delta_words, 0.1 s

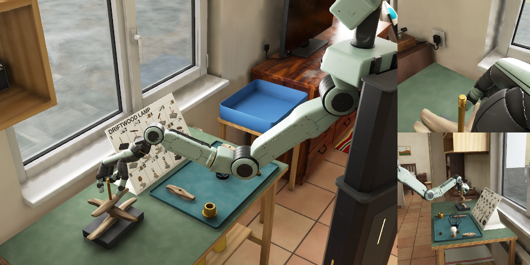R -324 1017 1251, -18 85 -50, -94 0 34, 29, tips 19 23 148, 20 89 150, 8 53 89, -13 48 79. Base. Camera 1196, 0 53 85, 100 0 0

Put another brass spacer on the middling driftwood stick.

R up 18 tipaway 0 close 1t500500500i500500500m500500500r500500500 B500500500
